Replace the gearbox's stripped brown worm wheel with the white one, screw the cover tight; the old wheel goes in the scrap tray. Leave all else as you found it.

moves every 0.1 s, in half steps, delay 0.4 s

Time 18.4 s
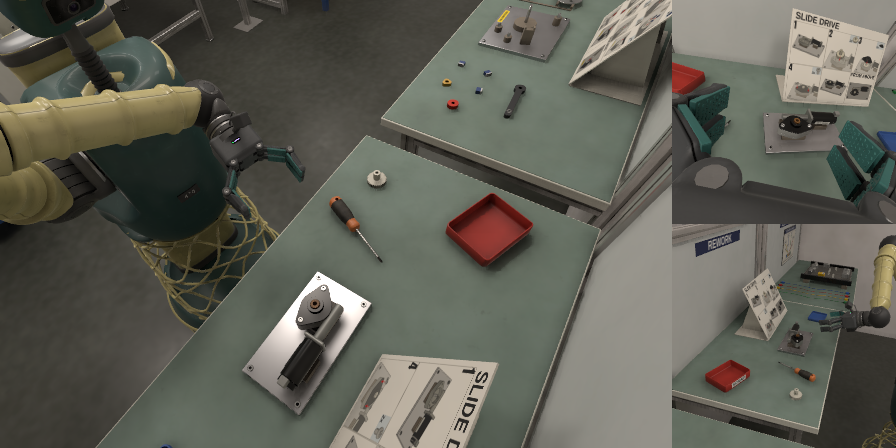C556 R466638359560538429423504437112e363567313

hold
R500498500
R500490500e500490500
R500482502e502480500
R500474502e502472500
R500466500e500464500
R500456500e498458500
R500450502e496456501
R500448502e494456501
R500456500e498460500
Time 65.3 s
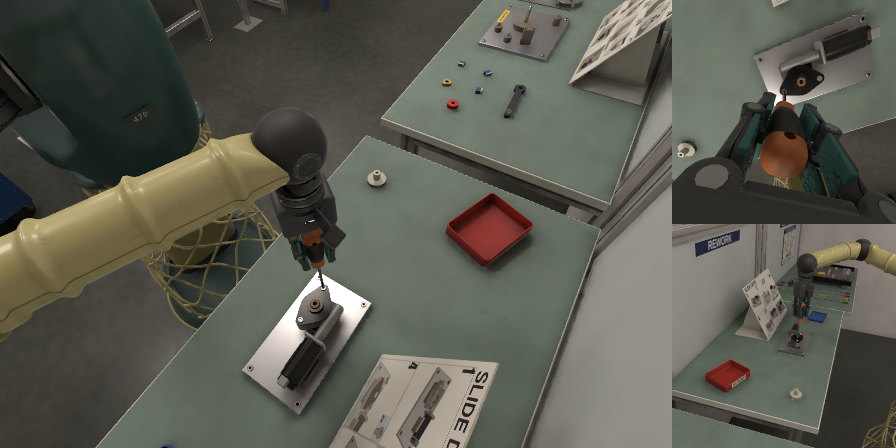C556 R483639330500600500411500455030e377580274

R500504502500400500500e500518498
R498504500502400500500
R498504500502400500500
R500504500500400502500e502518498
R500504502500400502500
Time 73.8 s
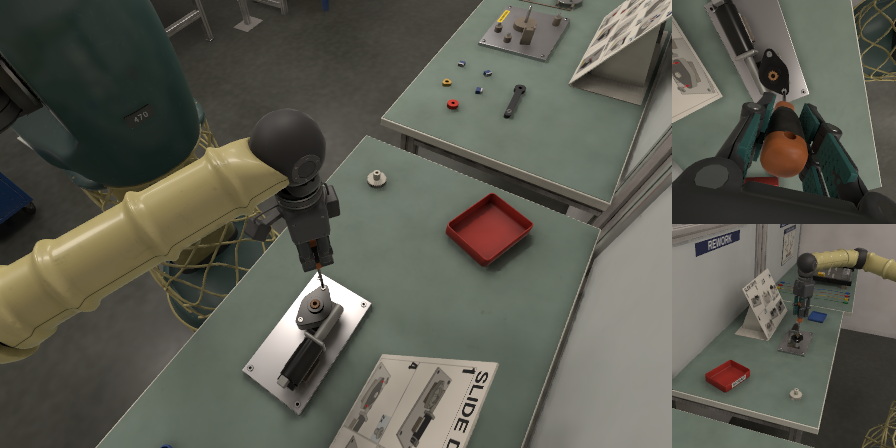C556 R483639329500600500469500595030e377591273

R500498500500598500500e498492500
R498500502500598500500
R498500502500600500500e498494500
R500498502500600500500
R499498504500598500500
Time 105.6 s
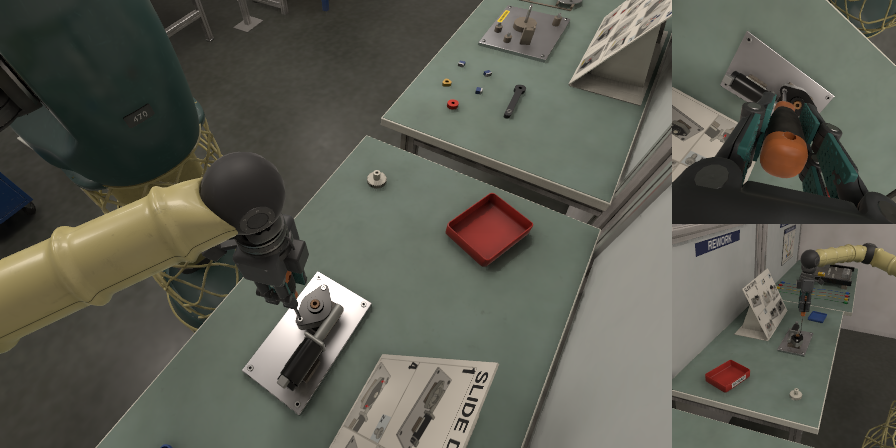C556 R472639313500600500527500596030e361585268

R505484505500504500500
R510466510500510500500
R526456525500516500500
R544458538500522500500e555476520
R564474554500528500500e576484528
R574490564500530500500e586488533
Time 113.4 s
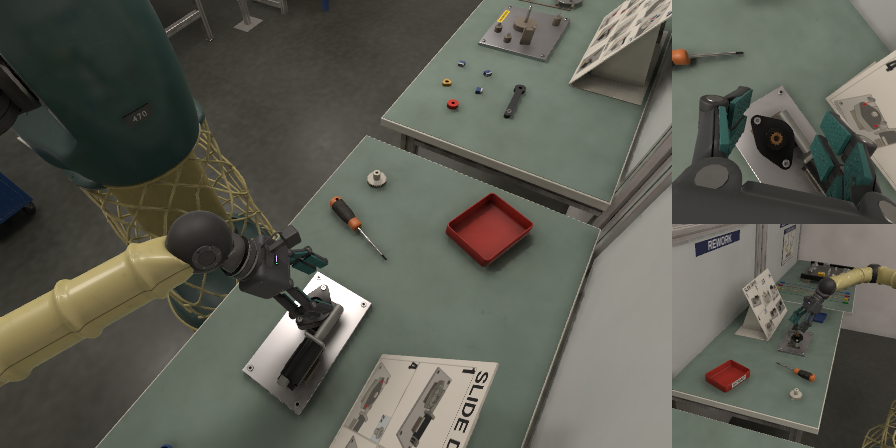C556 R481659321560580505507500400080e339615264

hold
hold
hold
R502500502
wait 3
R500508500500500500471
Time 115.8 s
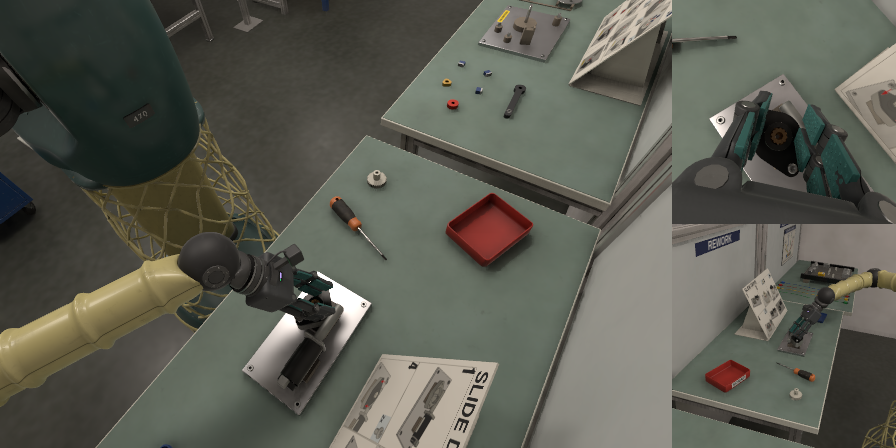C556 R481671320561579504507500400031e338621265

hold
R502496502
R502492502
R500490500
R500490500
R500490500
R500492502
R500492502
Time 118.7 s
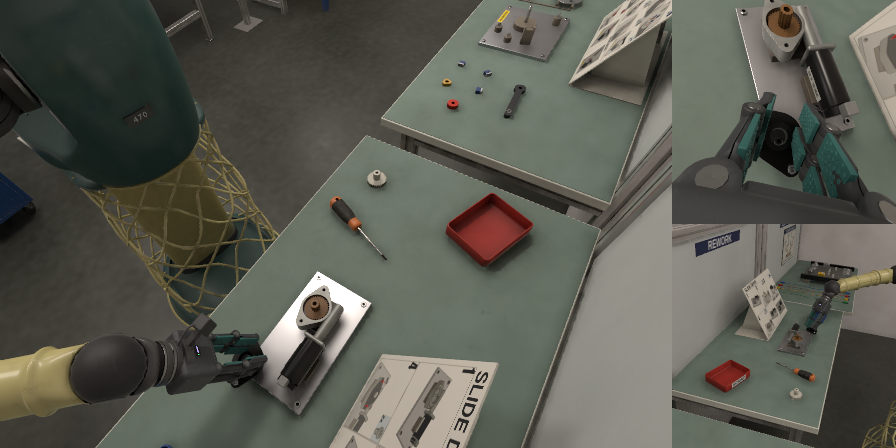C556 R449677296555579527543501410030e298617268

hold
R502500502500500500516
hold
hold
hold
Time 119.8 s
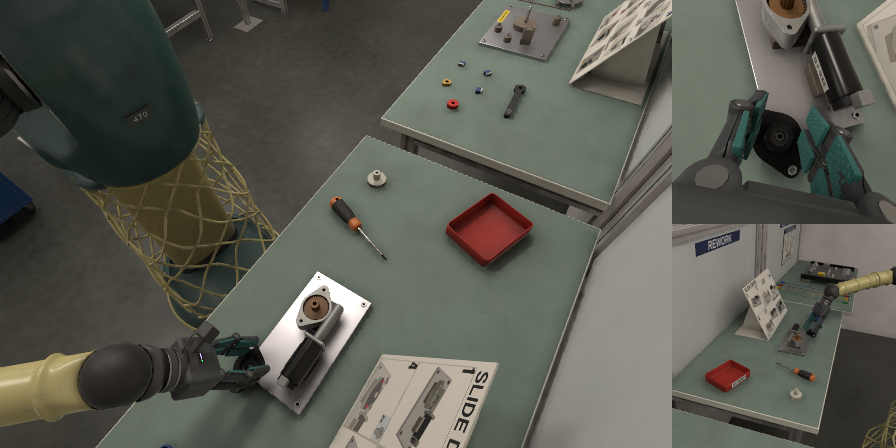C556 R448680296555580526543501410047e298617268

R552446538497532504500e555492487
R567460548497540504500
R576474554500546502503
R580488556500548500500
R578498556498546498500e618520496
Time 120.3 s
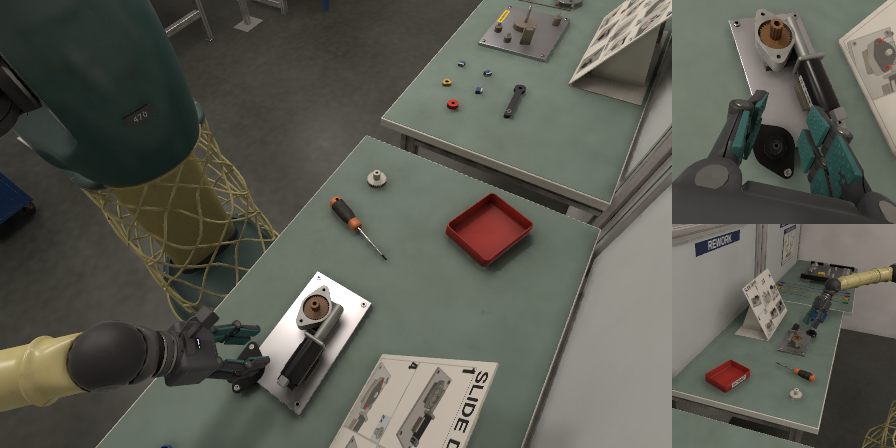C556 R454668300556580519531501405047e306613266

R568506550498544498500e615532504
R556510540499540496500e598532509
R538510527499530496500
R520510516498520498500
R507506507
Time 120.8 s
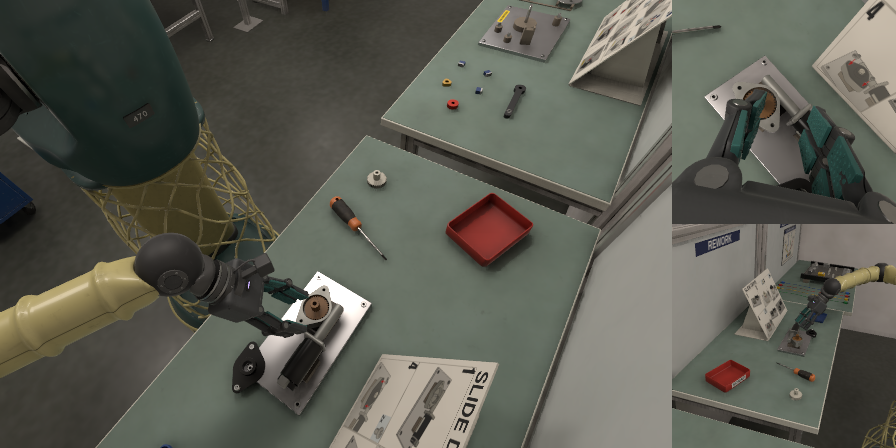C556 R474663315558581494489500401050e336616264

hold
hold
hold
hold
R500502500
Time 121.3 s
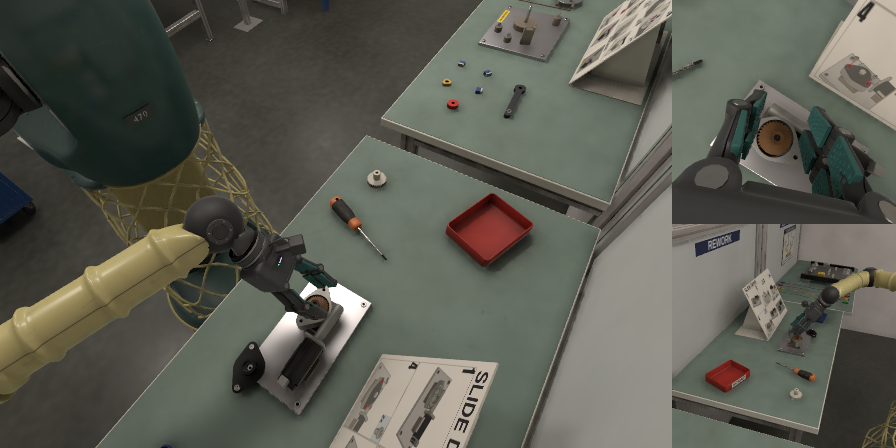C556 R481665320557580481469500405050e347620266

hold
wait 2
R500506500500500500480
R500514500
R500524500
R500528500
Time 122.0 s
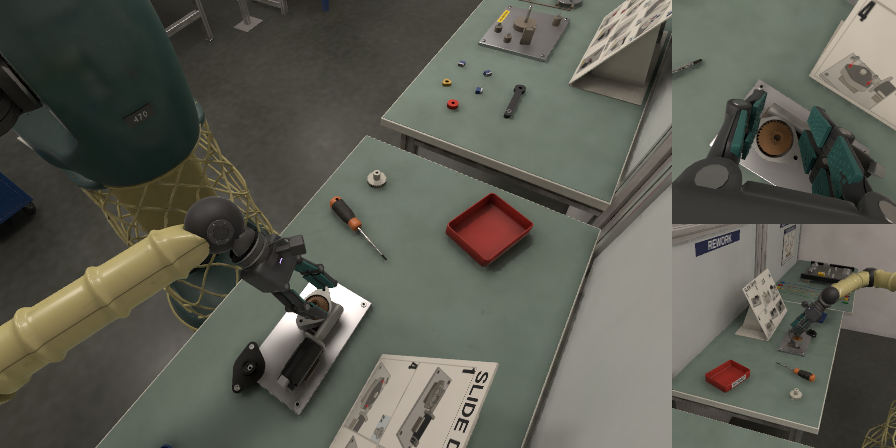C556 R481665320558580482469500405050e346620266

R500522500
R500512500
hold
R500502502
R500500502500502500470
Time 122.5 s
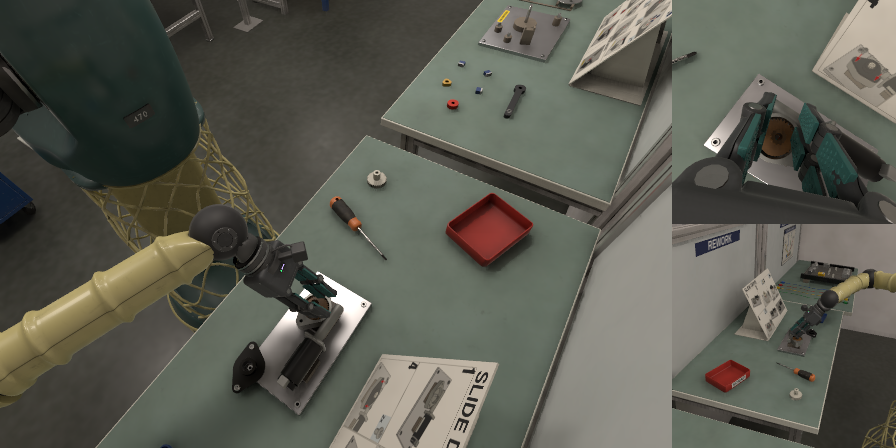C556 R481671319557580482469500405030e346622266

hold
hold
hold
hold
hold
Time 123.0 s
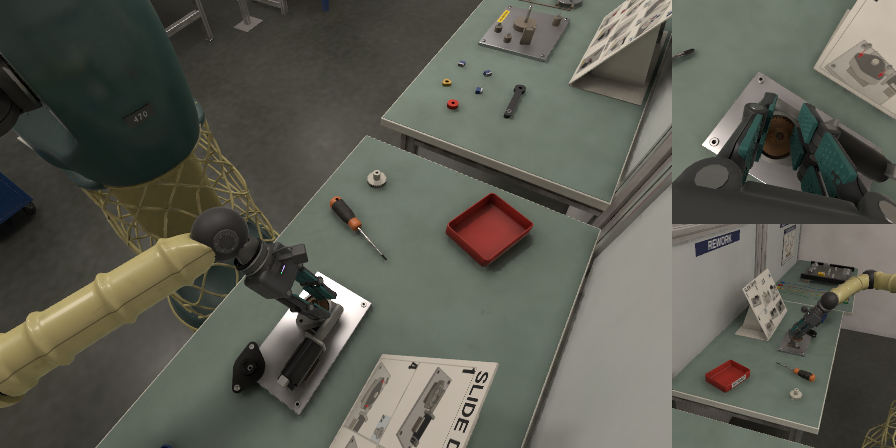C556 R481672320557580481469500405016e346623266

hold
hold
R500498500
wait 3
R502492500
R502484500
R508472503500498500500e506492499
R517464509
R543462520498496498500
R569472534500494500500
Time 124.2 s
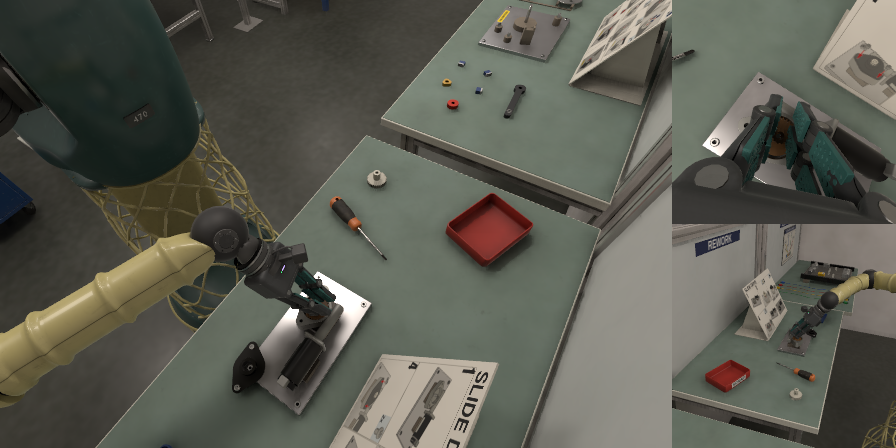C556 R481671319557580481469500405016e346622266

R586482543500492500500e586496517
R595490547500490500500e595504525
R597498547500490500500e598506531
R599500550498490498500
R601502552498490498500
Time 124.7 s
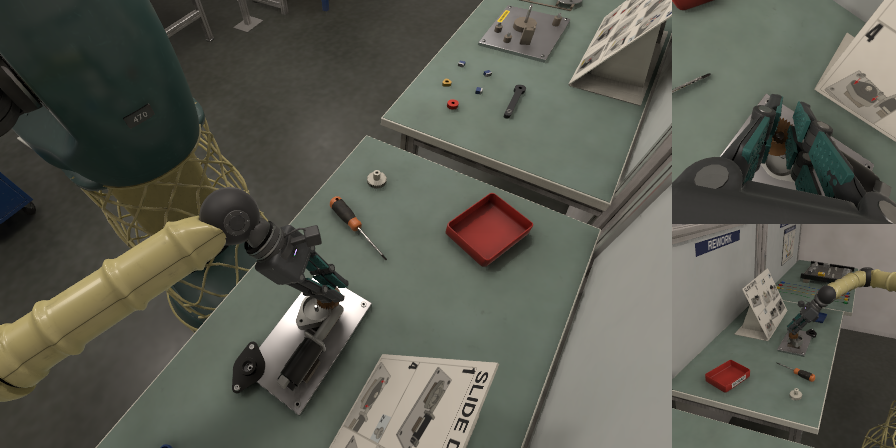C556 R493662325558580483472500404016e362618269

R601504550500490498500
R599504550500490498500e585508545
R597504547500490500500e583508549
R599504550500490500500e588502556
R599502550498490498500e581500557
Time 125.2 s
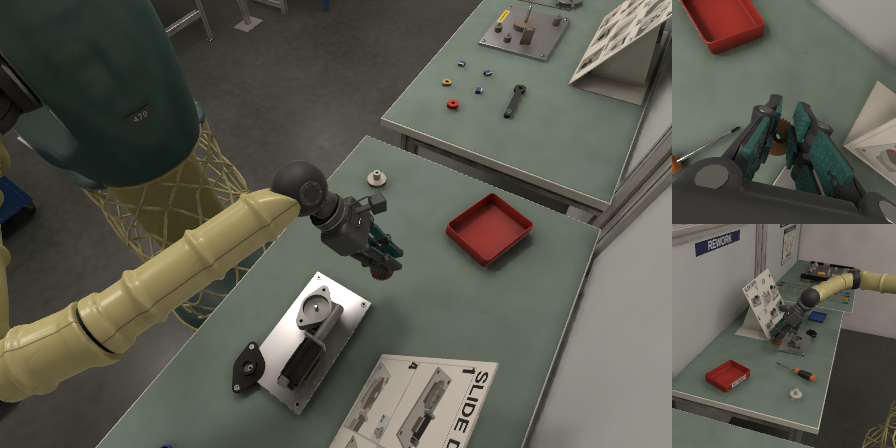C556 R520662338559580489482500402016e389618279

R599504550498490498500e577502560
R597504547500490498500e574502564
R593508547500490498500e574502568
R586512543498490498500e566506566
R576516540500490498500
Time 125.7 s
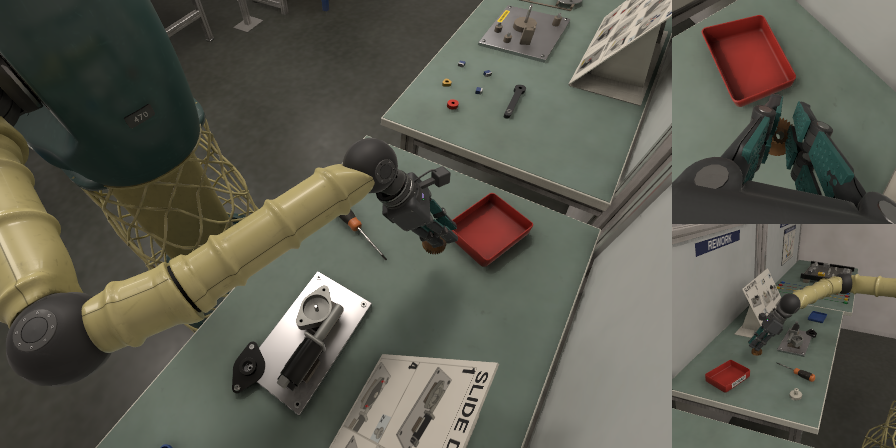C556 R548664352560580495491500400016e412619295

R566516532500492498500
R547512522498494498500
R528508513498496498500
R513504506
hold
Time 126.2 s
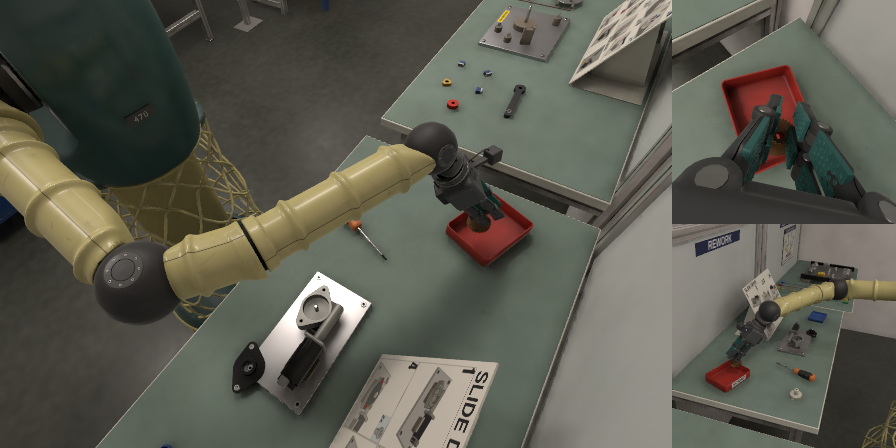C556 R572667364560580501501500400016e430620313

hold
hold
hold
R500506500
R500516500
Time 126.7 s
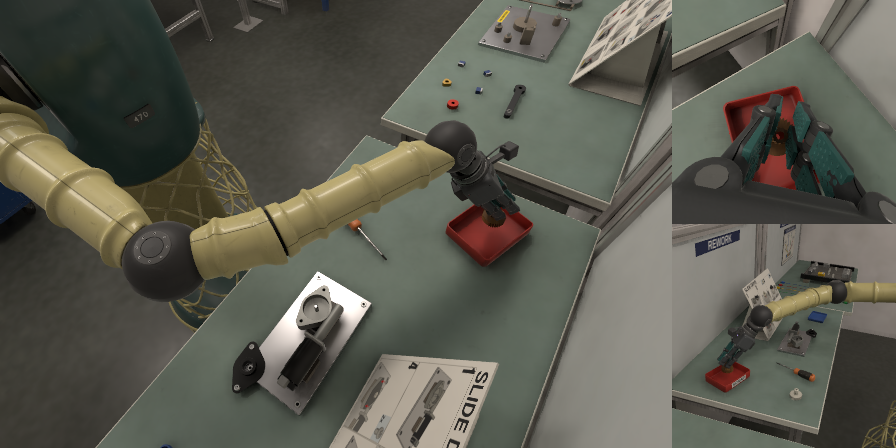C556 R577668367561579502503500400016e432620317

R500528500
R500536500
R500538500
R500534502
R500522502
R500510500
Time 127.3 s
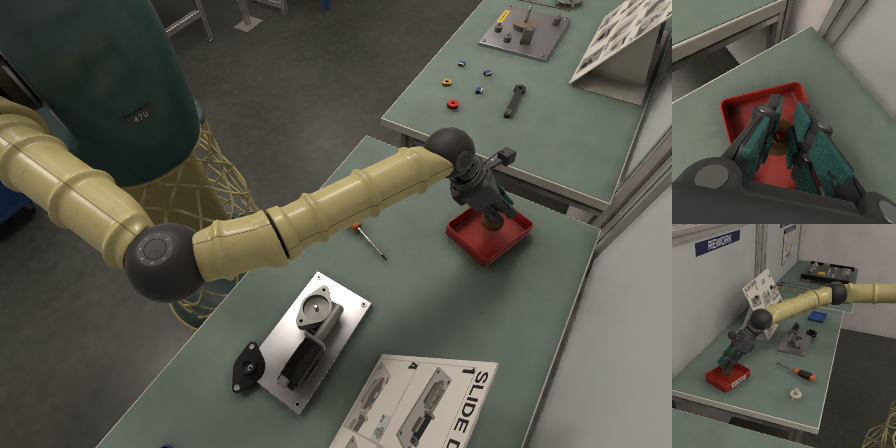C556 R577674367561579502503500400016e432623317

hold
R498500500
hold
hold
R500500500500500500520
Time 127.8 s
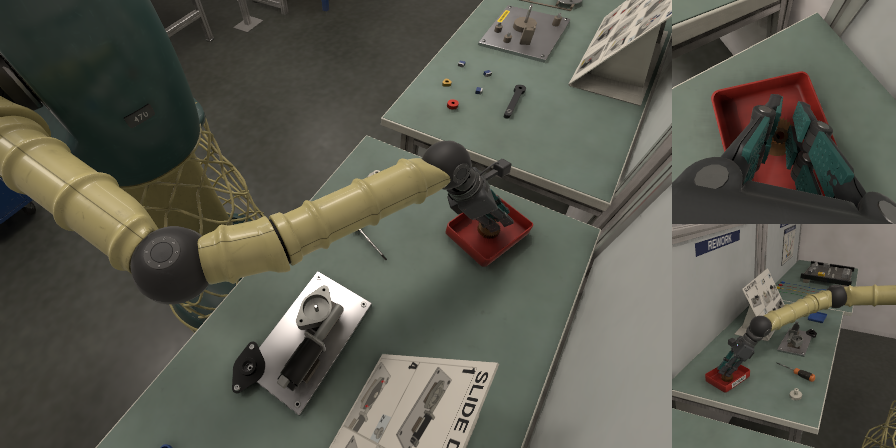C556 R577680367561579502503500400016e432626318

hold
hold
hold
R500496502
R500486502
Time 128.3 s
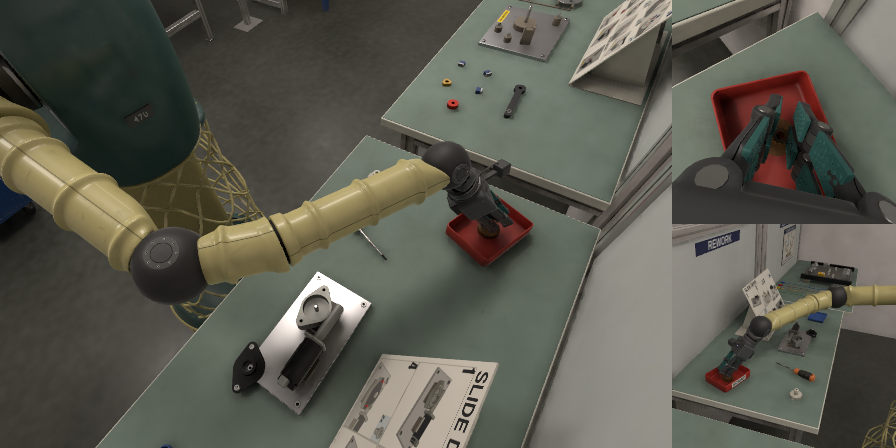C556 R577680367561579502503500400032e432626318

R498472502e499492496
R488450508500498500500e496484489
R475436518
R454440533500496500500
R435456550500492500500
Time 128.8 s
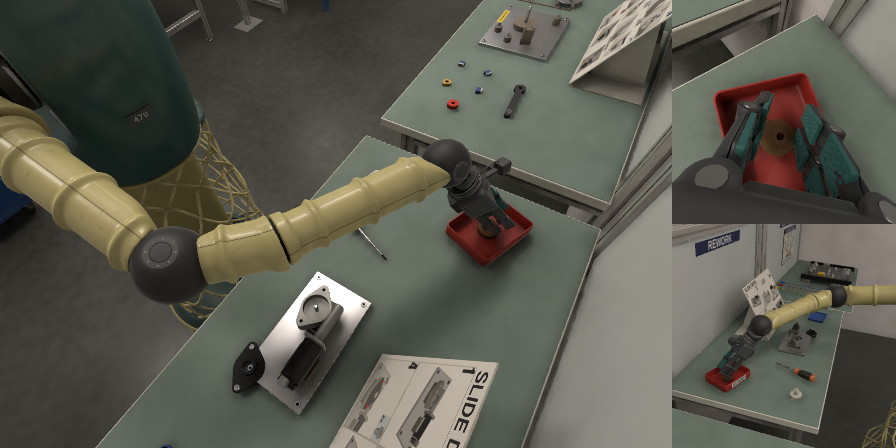C556 R577677367561579502503500400036e432625318

R421474559500492500500
R414490562502492502500e473502469
R411498566502492502500e474508473
R409500567500492502507e477508478
R409502567500492502500e479508480
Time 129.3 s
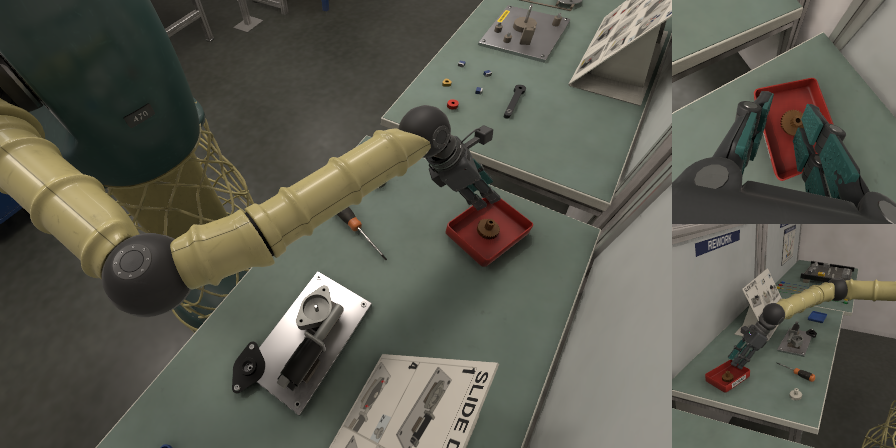C556 R562663377561579504508499400036e426618309

R411504568502492502535e481508482
R416510563502492502500e488508490
R420514561500492502530e489514492
R428522552500492502500
R440524544502492502500
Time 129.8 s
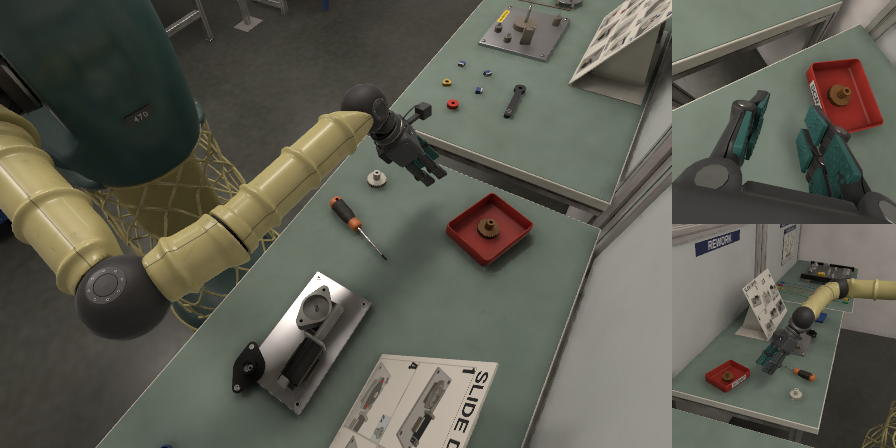C556 R538663395560579509515500401055e420621303

R458520531
R474514522500496500500
R488508512
hold
hold
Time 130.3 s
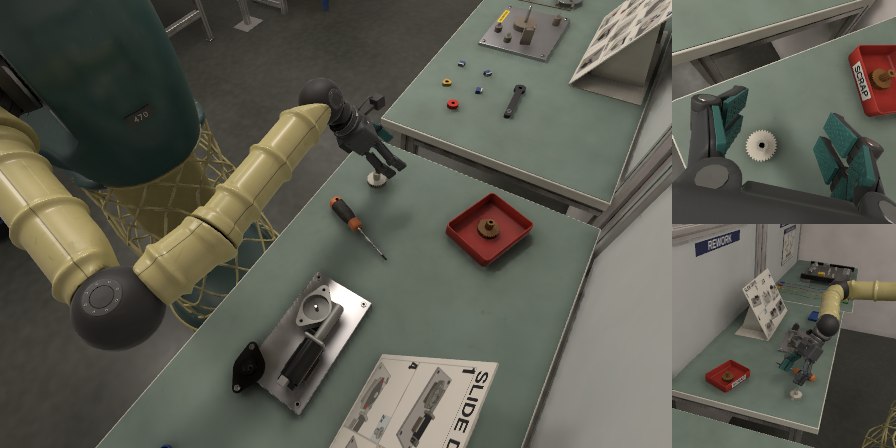C556 R520667408559579513521500402085e418624301

hold
R500508500500500500460
R498518500500500500460
R498532500500500500460
R498540500500500500468e493528503
R498542502e495528505
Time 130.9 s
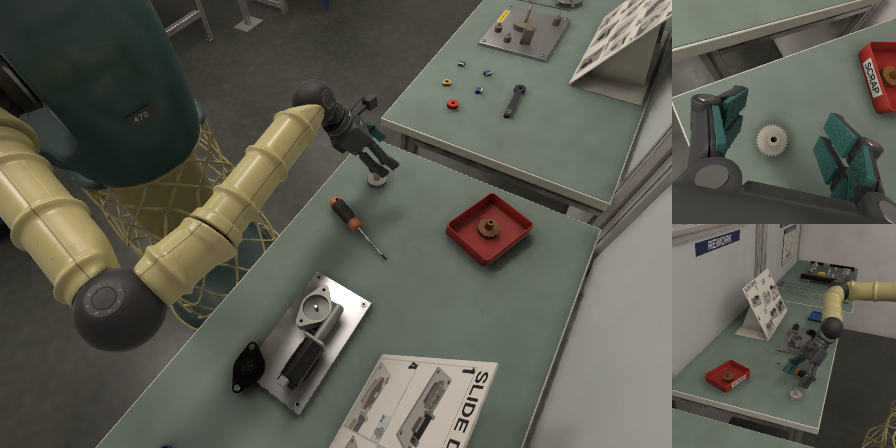C556 R518668409559579514522500403085e417625301

R498536502e495522503
R500524502e497516504
R500512500
hold
hold
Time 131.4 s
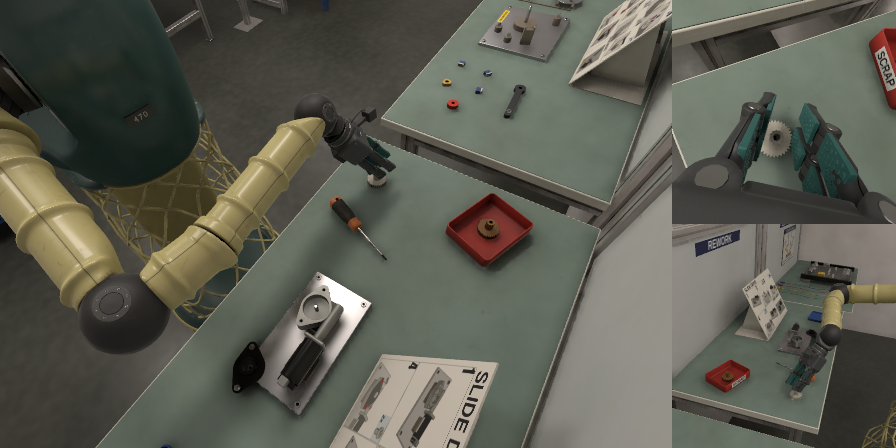C556 R518678409559579513522500403030e416631302

R500500502500500500470
hold
hold
hold
hold
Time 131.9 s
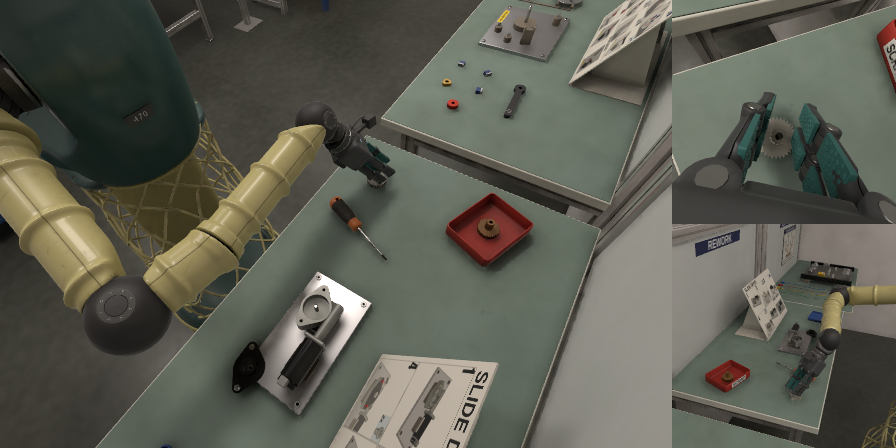C556 R518681409559579514522500403030e416633302

hold
R500490500
R498476498
R497454493500502502500
R495436485500506502500
R487430467500510502500e488464478
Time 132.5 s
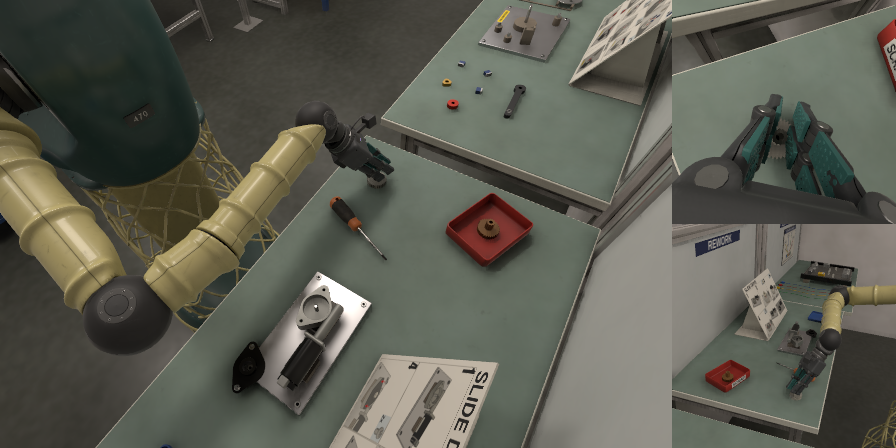C556 R518680409559579514522500403016e416632302

R479438448500512502500
R470454426500514500500
R462476412500514500500
R460492404500514502500e428492445
R460498402500514502500e424500448
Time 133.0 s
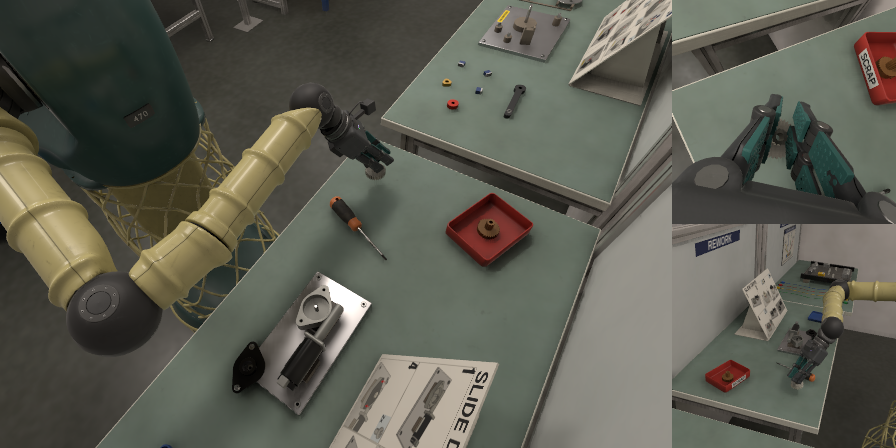C556 R516666404559580510517500401016e413623297

R460502402500516502500e423500452
R459502399500516502500e419496453
R458500401500514500500e420494460
R460500402500514500500e417494461
R460502402500516500500e417496465
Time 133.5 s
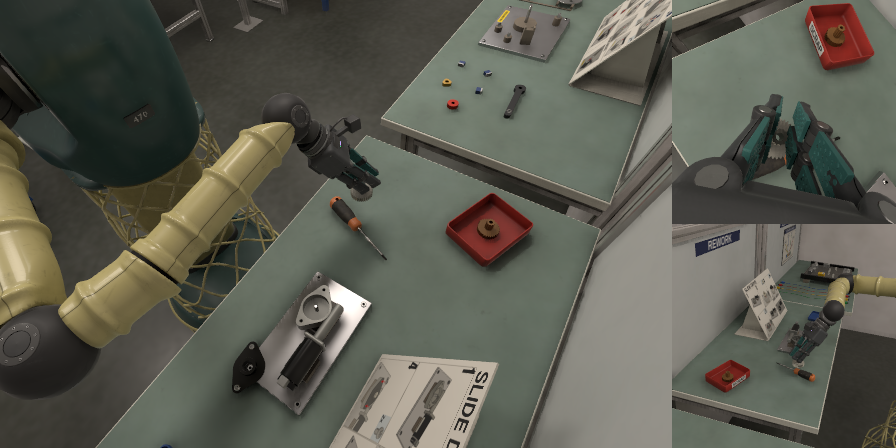C556 R505661379560580502504500400016e393621282

R460502402498516500500e418494469
R458502401498514500500e415496473
R460502404500514500500e415494475
R461504408500516500500e422494480
R464506415500516500500e431496486
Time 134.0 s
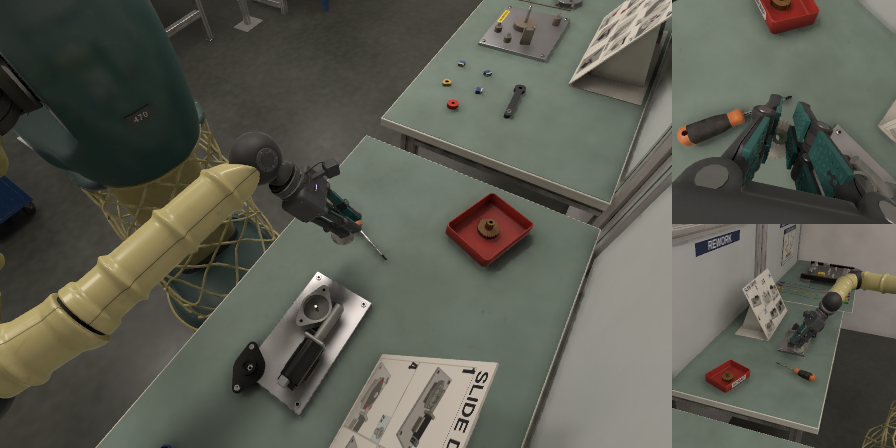C556 R494661351559580494489501401016e370619271

R471510432498514500500e447500491
R480512452498512500500e464506496
R489512472500510500500
R496510487500506500500
R499504494
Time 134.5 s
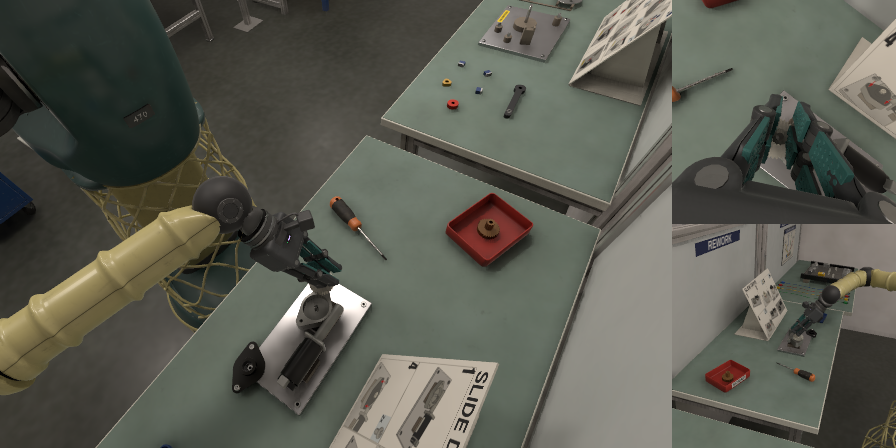C556 R483662325558580485475501403016e349618266

hold
hold
R500500502
hold
hold
